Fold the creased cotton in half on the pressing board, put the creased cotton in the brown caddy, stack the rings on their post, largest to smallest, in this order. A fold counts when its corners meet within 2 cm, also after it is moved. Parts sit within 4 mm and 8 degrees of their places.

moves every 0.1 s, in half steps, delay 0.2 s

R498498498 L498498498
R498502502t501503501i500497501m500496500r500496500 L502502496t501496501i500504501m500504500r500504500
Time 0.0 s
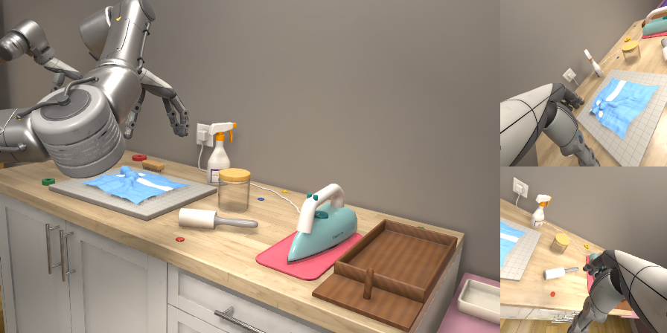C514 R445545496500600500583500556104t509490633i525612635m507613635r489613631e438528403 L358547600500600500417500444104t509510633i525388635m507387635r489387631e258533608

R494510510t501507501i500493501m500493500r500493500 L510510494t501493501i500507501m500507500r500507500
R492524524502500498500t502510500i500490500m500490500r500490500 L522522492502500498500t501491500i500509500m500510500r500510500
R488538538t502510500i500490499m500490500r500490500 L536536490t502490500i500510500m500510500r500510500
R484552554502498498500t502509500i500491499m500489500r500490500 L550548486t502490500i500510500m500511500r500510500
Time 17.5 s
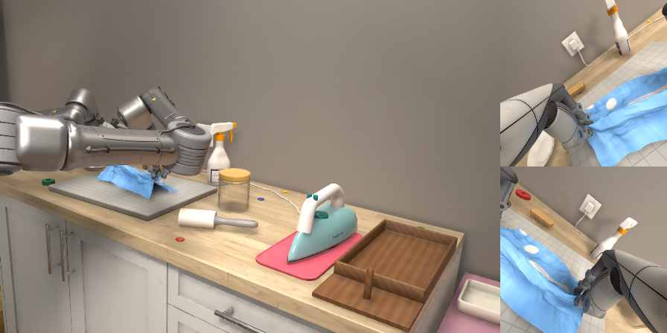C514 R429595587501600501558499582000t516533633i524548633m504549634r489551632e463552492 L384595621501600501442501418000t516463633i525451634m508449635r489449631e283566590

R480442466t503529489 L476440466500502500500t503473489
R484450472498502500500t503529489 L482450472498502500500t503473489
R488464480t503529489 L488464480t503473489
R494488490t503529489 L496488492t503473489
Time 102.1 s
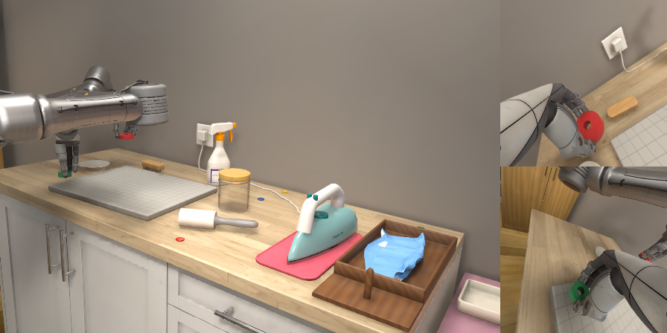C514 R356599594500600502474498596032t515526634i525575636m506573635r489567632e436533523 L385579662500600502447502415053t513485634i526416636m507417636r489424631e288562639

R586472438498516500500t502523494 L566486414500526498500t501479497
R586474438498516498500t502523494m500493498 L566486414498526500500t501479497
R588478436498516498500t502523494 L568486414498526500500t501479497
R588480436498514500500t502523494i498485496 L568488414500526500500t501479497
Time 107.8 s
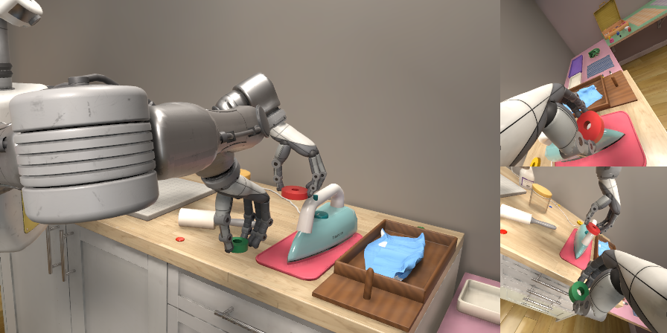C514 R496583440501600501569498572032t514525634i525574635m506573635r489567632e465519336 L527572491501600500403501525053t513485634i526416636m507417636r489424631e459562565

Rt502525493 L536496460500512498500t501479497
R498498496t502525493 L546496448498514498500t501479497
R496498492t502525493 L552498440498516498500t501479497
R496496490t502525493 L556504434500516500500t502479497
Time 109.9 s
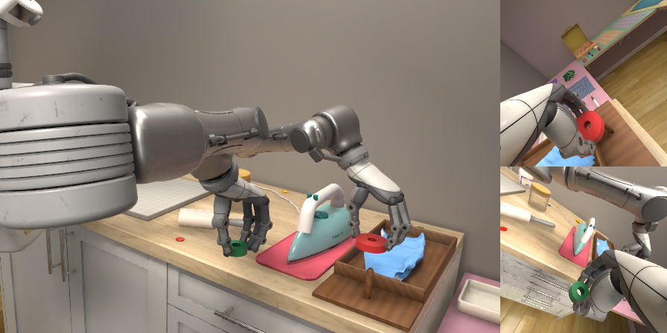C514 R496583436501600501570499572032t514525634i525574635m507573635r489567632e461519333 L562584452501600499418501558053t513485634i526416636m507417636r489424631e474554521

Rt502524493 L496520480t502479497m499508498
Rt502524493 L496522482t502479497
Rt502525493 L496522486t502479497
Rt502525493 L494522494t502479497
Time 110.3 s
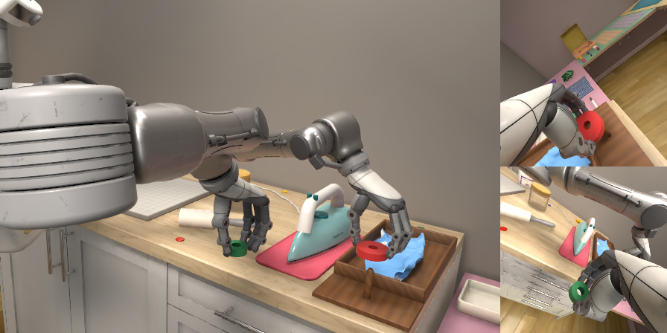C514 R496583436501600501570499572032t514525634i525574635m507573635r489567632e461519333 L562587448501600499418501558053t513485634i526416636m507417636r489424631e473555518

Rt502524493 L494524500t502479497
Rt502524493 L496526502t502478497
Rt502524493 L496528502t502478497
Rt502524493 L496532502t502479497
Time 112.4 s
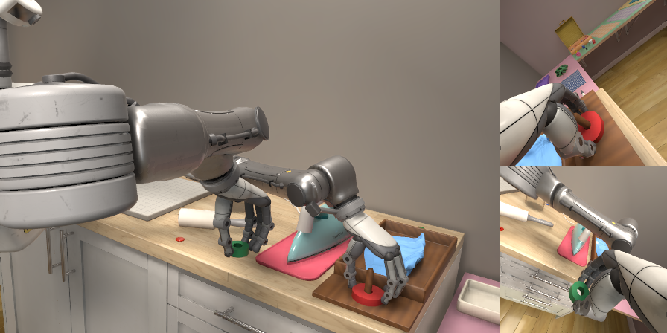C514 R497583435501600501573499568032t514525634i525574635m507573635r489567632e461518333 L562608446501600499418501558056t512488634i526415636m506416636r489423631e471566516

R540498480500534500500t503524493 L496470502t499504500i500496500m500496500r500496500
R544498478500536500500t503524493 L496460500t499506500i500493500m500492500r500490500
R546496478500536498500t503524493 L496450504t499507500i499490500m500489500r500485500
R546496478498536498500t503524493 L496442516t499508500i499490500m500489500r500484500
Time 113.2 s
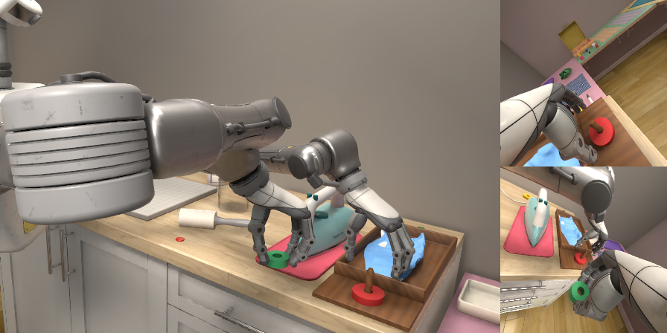C514 R515583426501600501596499529032t514525634i525574635m507573635r489567632e464518336 L562594449502600500418502557082t511499634i525400636m507401636r489401632e473559519

R510496496498510498500t503524493 L500454590500494502500e494478558
R502496500t503524493 L500458598500494502500e494478558
Rt503524493 L502460600500496500500e492480556
Rt503524493 L502460598500496500500
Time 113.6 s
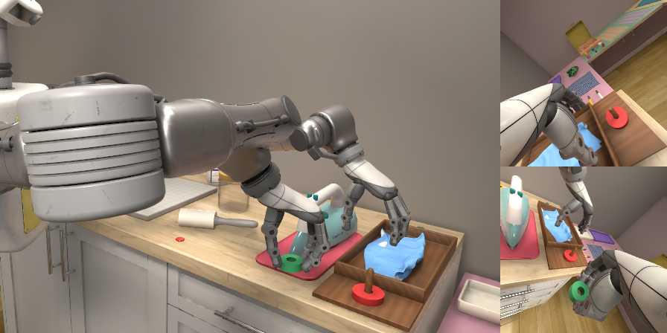C514 R520583424501600500599499516032t514525634i525574635m507573635r489567632e466519338 L563583465501600499416502555087t510501634i524397636m507398636r489397631e473555531

Rt503524493 L502458598500494500500
Rt503524493 L500458598500494500500
Rt503524493 L502462600500496500500
R498496502t503524493 L502468602500496502500
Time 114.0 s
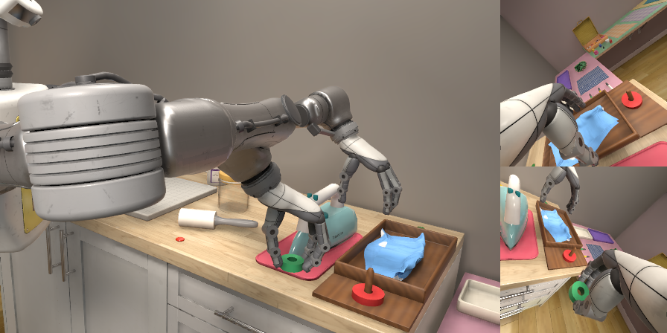C514 R520583424502600500599498516032t514525634i525574635m507573635r489567632e466519338 L564575486502600499414502552087t510501634i524397636m507398636r489397631e470551544

Rt503524493 L502472602500494502500
Rt503524493 L502478602500494500500
Rt503524493 L500488604500494500500
Rt503524493 L500500604500494500500
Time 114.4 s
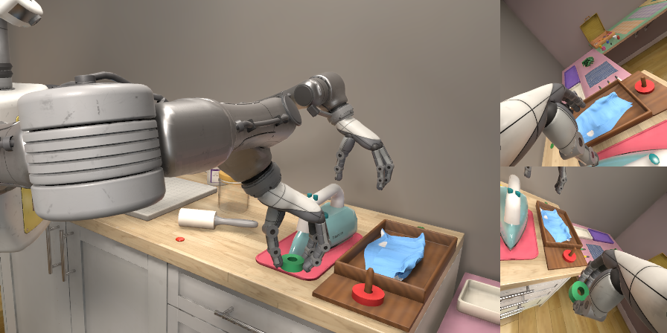C514 R520583424502600500599498516032t514525634i525574635m507573635r489567632e465519338 L566568507501600499413501549087t510501634i524397636m507398636r489397631e467547554

Rt503524493 L502510602e484492528
Rt503524493i497483495 L502522598502496500500
Rt503524493 L502532594502494500500
Rt503524493 L500544588500494500500
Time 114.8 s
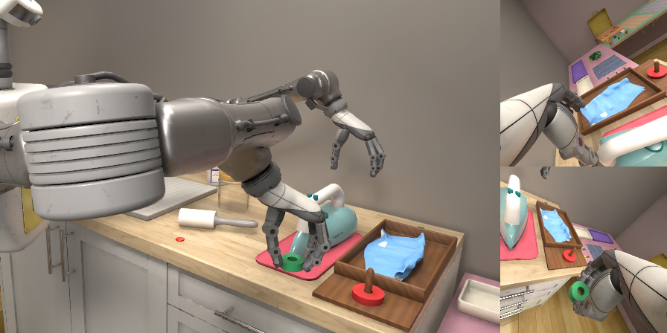C514 R520583424502600500599498516032t514525634i525574635m507573635r489567632e465519338 L567568529501600499411501545087t510501634i524397636m507398636r489397631e464546562

Rt503525493 L500554584500494500500
Rt503525493 L500560584500494498500
Rt503525493 L500560582500494498500
Rt503525493 L500562580
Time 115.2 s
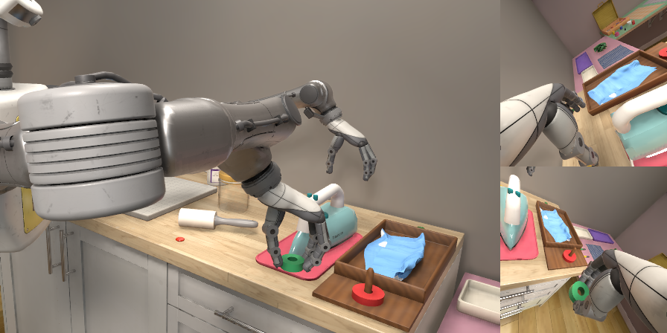C514 R520583424502600500599498516032t514525634i524574635m507573635r489567632e465519338 L569578548501600499409501542087t510501634i524397636m507398636r489397631e461548566

Rt503525493 L500556570502496500500
Rt503525493 L498546558502496500500
Rt503525493 L498532544502496500500
Rt503525493 L496520528
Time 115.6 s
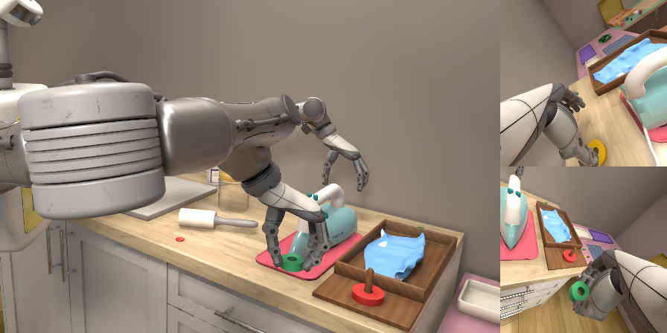C514 R520583424502600500599498516032t514525634i524574635m507573635r489567632e465519338 L570591565501600499408501539087t510501634i524397636m507398636r489397631e461552567

Rt503525493m500492497 L496510516
Rt502525493 L494504506
Rt502525493 L494500500500498498500
Rt502525493
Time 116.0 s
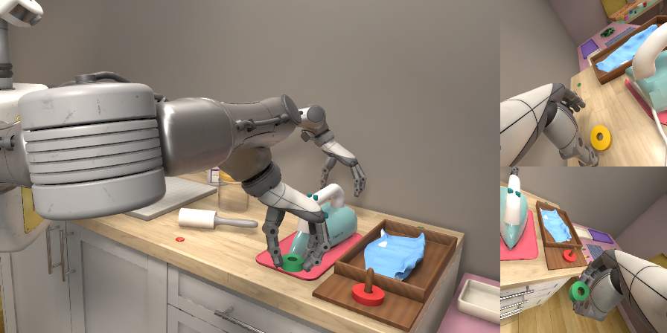C514 R520583424502600500599498516032t514525634i524574635m507573635r489567632e465519338 L571596573501600499407501537087t510501634i524397636m507398636r489397631e462551563

Rt502525493
Rt502525493
Rt502525493 L494496496
R498498498t502525493 L492496494
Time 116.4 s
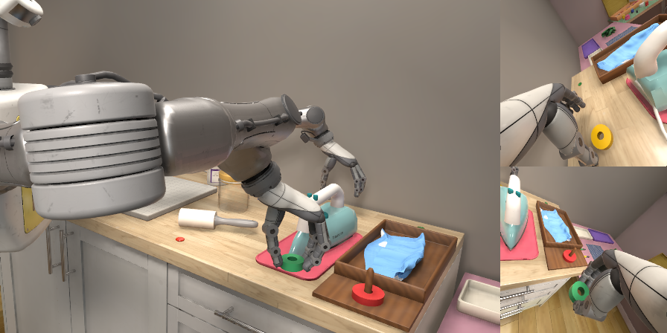C514 R520583424502600500599498516032t514525634i524574635m507573635r489567632e465519338 L571597573502600499407502536087t510501634i524397636m507398636r489397631e462551564

R498498498t502525493 L492496494
R498498498t502525493
Rt502525493i499483495
Rt502525493
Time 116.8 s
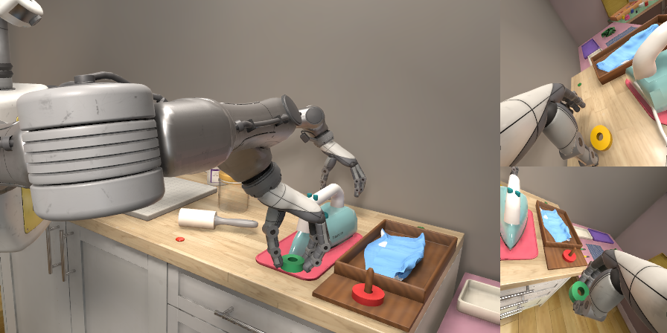C514 R520583424502600500599498516032t514525634i524574635m507573635r489567632e465519337 L570597572502600499407502537087t510501634i524397636m507398636r489397631e461552565

Rt502525493
Rt502525493 L492504498t500499500i500502500m500503500r500503500
Rt502525493 L488514500t501495500i500505500m500507500r500507500
Rt502525493 L486528504t501492500i500508500m500510500r500509500
Rt502525493 L488542506t502491500i500510500m500510500r500510500
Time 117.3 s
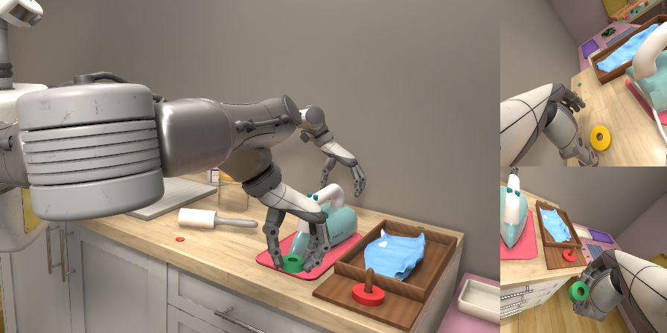C514 R520583423502600500599499516032t514525634i524574635m507573635r489567632e465519337 L570597572502600499407502537086t510501634i524398636m507398636r489398631e461552565

Rt502525493 L490548502t502491500i500510500m500510500r500510500
Rt502525493 L492548500t502491500i500510500m500510500r500511500
Rt502525493 L494536500t502491500i500510500m500511500r500511500
Rt502525493 L494524498t502490500i500510500m500507500r500510500
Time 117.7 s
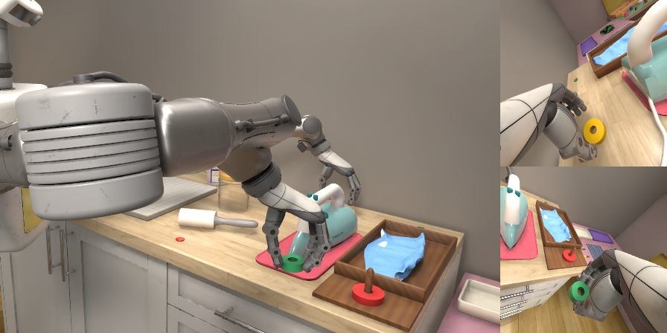C514 R520583423502600500599498516032t514525634i524574635m507573635r489567632e465519337 L569605573501600499407502536064t512490634i524409636m507411636r489410631e460557566

Rt502525493 L494514498t502490500i500505500m500506500r500505500
Rt501525493 Lt500501500m500501500r500504500
Rt501525493 Lt500490498i500508498m500504498r500503500
Rt501525493 Lt502478495i499514497m500507497
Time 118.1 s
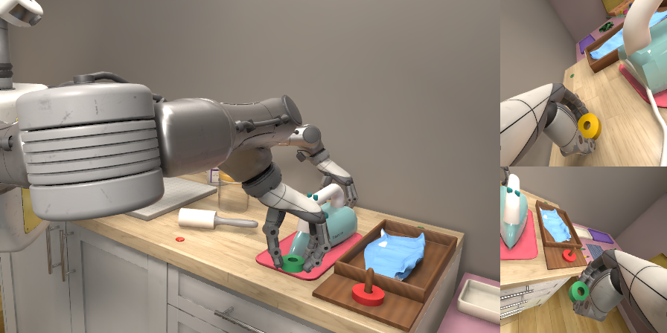C514 R520583423502600500599498516032t514525634i524574635m507573635r489567632e465519337 L569611573502600499407502537046t513482634i525419636m506420636r489423631e460560565

Rt501525493 Lt503468492i499518496m500509497
Rt501525493 Lt502469492
Rt501525493 Lt503468492i498519496m500511498r500503500
R498496496t501525493 L494496498t503469492
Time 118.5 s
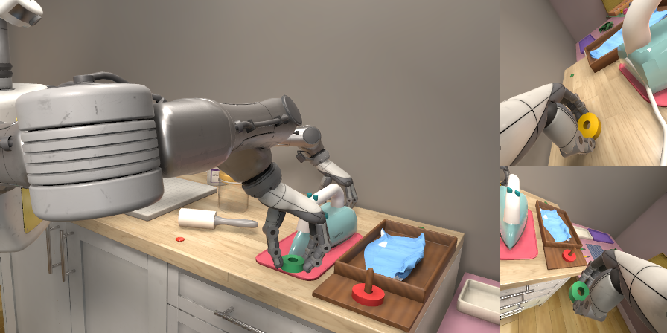C514 R520583423502600500599498516032t514525634i524574635m507573635r489567632e465519337 L569612573502600499407502537043t514480634i525421635m507422635r489426631e460560564

R500498486t501525493 L494490498t502470492
R502498470t501525493e484494486 L494476494t502472493i498518496m500510497
R506496454t501525493 L494456488t502475494i498516496m500509497
R506496444t501525493 L492436480t502477495i498515497
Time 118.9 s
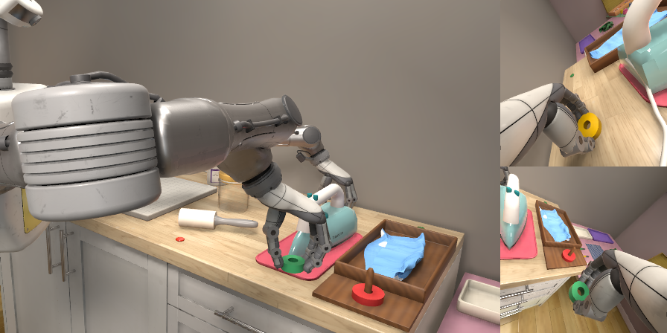C514 R520583422502600500599499516032t514525634i524574635m507573635r489567632e464519336 L569611573502600499407502537043t514480634i525421636m507422636r489428631e460560565

R506498440t501525493 L492422472t502478496i498514497m499508498e500470512
R506498446t501525493 L494410466t501479496i499514497
R506496458t501525493 L494404460t501479496
R504498474t501525493 L494404454t501479496i499513497
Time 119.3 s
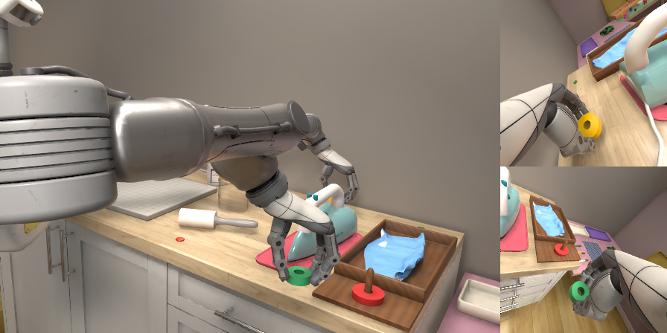C514 R522583410502600500599498516032t514525634i524574635m507573635r489567632e455517328 L568598569502600500407502536043t513481634i525421636m506422636r489429631e458555570

R500498488t501525493 L494406452t501479496
Rt501525493 L496414444t501479496
Rt501525493 L494430434t501479496
Rt501525493 L494448422t501479496
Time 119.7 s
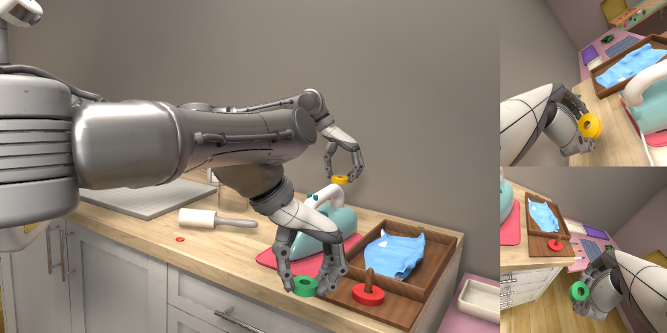C514 R523583405501600500599499516032t514525634i524574635m507573635r489567632e452517326 L568580560502600500407502536043t513481634i525421636m506422636r489429631e458550570

Rt501525493 L494466414t501479496m501507498
Rt501525493 L494480404t501479496e516496474
Rt501525493 L492490396500498500500t501479496
Rt501525493 L492496394t501479496
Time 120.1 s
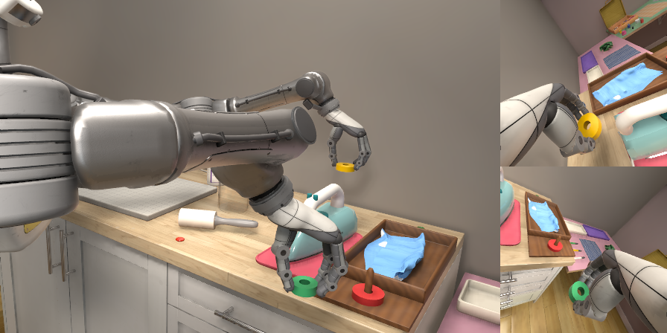C514 R523583405501600500599499516032t514525634i524574635m507573635r489567632e452517326 L567569544502600500407502536043t513481634i525421636m506422636r489429631e461546567

Rt501525493 L492500394t501479496
Rt501525493 L494504394t502479496
Rt501525493 L494506394t502479496
Rt501525493 L492510394t502479496
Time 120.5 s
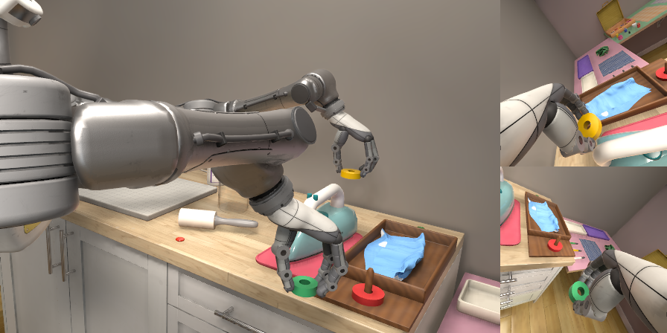C514 R523583405501600500599499516032t514525634i524574635m507573635r489567632e452517326 L566568522502600500406501535043t513481634i525421636m507422636r489429631e464548561

Rt501525493 L492516398498500500500t502479496
Rt501525493 L494520398t502479496
Rt501525493 L494522398t502479496e520506440
Rt501525493 L492524398t502479496
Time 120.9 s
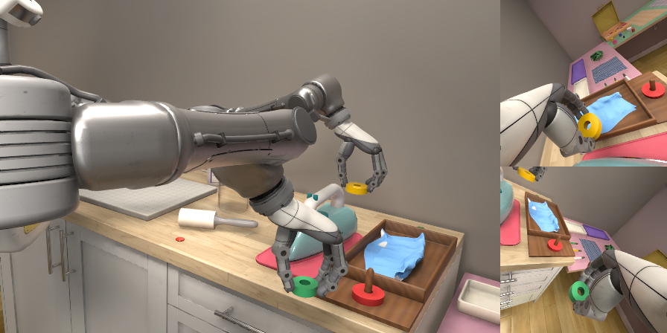C514 R523583405501600500599499516032t514525634i524574635m507573635r489567632e452517326 L565572496501600499406501535043t513481634i525421636m507422636r489429631e469551548

Rt501525493 L492524398t502479496
Rt501525493 L492524400t502479496
Rt501525493 L494522402t502479496
Rt501525493 L494518412t502479496
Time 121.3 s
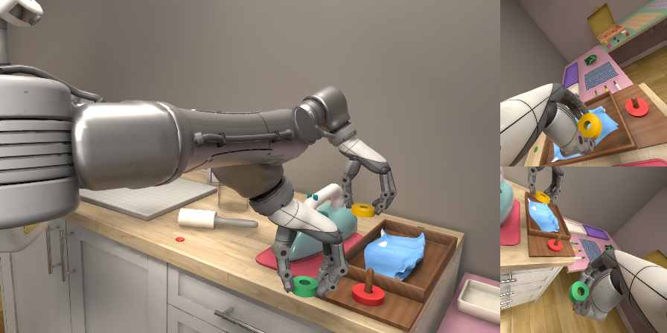C514 R523583405501600500599499516032t514525634i524574635m507573635r489567632e452517327 L563577476501600499406501535043t513481634i525421636m507422636r489429631e472553538

Rt501525493 L494516428t502479496
Rt500525493 L494512450t502479496
Rt500525493 L494504468t502479496
Rt500525493 L496500484t502479496
